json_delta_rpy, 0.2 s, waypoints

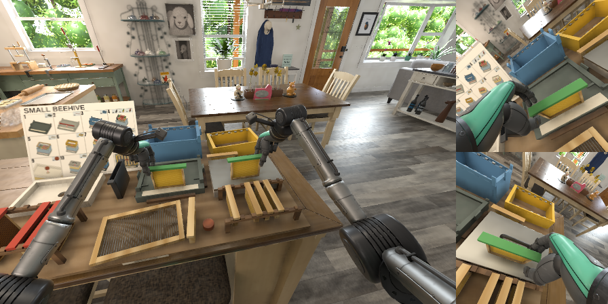R 613 -205 1047, -13 16 -98, 99 -8 -15, 21, tips 15 30 124, 24 68 125, 6 64 124, -10 42 59, -22 41 53. L 622 187 1045, 2 -3 -100, -100 -7 -2, 29, tips 14 -25 124, 24 -69 124, 7 -69 125, -10 -42 58, -22 -40 52. Base. Head -8 32. Camera 102 -12 1438, 82 -12 -55, -14 -99 0

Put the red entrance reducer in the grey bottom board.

{"right": {"position": {"x": 0.0, "y": 0.1, "z": 0.1}, "grip": 0.50, "thumb": {"thumb_x": 0.0, "thumb_y": -10.0, "thumb_z": 0.0}, "index": {"index_x": -1.0, "index_y": 15.0, "index_z": -2.0}, "middle": {"middle_x": 1.0, "middle_y": 21.0, "middle_z": -1.0}, "ring": {"ring_x": -0.1, "ring_y": -1.3, "ring_z": 4.8}, "little": {"little_x": 0.0, "little_y": -1.0, "little_z": 3.0}}, "left": {"grip": 0.33, "thumb": {"thumb_x": 0.4, "thumb_y": 2.0, "thumb_z": 0.0}, "index": {"index_x": -0.1, "index_y": -0.6, "index_z": 1.0}, "middle": {"middle_x": 0.0, "middle_y": -1.0, "middle_z": 0.0}, "ring": {"ring_x": -0.1, "ring_y": 0.9, "ring_z": 5.4}, "little": {"little_x": 1.0, "little_y": 1.0, "little_z": 3.0}}, "head": {"pan": 0.0, "tilt": 0.1}}
